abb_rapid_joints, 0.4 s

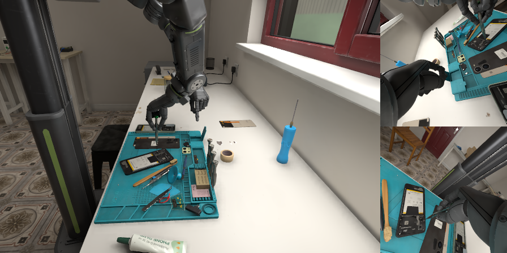R joints 64 45 -126 91 -68 54 49, 256 -232 858, -5 4 -100, -94 34 7, 2, tips 13 31 105, 20 46 105, 5 47 106, -8 34 52, -18 34 47. L joints 59 -2 -120 53 114 -18 -45, 421 -119 842, -6 0 -100, -13 99 1, 0, tips 28 -65 79, 24 -89 104, 5 -33 54, -8 -32 49, -18 -31 46. Torso joints 924. Base. Camera 189 -866 1180, 24 86 -45, 96 -26 2
T_ROB_R: MoveAbsJ [63.7,44.8,-126.4,91.3,-68.3,54.0,49.3], vmax, fine, tool0;
T_ROB_R: g_MoveTo 2.3;
T_ROB_R: Set_thumb [12.9,31.4,104.8];
T_ROB_R: Set_index [20.1,45.8,105.4];
T_ROB_R: Set_middle [5.0,46.7,105.7];
T_ROB_R: Set_ring [-7.9,33.8,52.1];
T_ROB_R: Set_little [-18.2,33.6,46.9];
T_ROB_L: MoveAbsJ [58.5,-2.3,-120.4,53.1,113.7,-18.1,-44.6], vmax, fine, tool0;
T_ROB_L: g_MoveTo 0.0;
T_ROB_L: Set_thumb [27.7,-65.2,79.1];
T_ROB_L: Set_index [23.6,-89.1,104.2];
T_ROB_L: Set_middle [4.6,-33.4,53.7];
T_ROB_L: Set_ring [-7.9,-31.7,49.4];
T_ROB_L: Set_little [-18.2,-31.3,46.2];
Set_torso [924.1];
Set_base [0.0,0.0,0.0];

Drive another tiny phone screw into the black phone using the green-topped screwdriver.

T_ROB_R: MoveAbsJ [64.6,34.3,-128.3,91.9,-84.6,68.4,40.2], vmax, fine, tool0;
T_ROB_R: g_MoveTo 0.0;
T_ROB_R: Set_thumb [12.6,36.4,103.4];
T_ROB_R: Set_index [19.5,43.7,104.7];
T_ROB_R: Set_middle [4.9,44.0,104.6];
T_ROB_R: Set_ring [-7.9,33.9,52.0];
T_ROB_R: Set_little [-18.0,33.7,46.8];
T_ROB_L: MoveAbsJ [58.4,-2.4,-120.3,53.0,113.7,-18.1,-44.8], vmax, fine, tool0;
T_ROB_L: Set_thumb [27.7,-65.3,78.9];
T_ROB_L: Set_index [24.0,-92.3,102.3];
T_ROB_L: Set_middle [4.6,-33.4,53.6];
T_ROB_L: Set_ring [-7.9,-31.8,49.3];
T_ROB_L: Set_little [-18.1,-31.3,46.1];
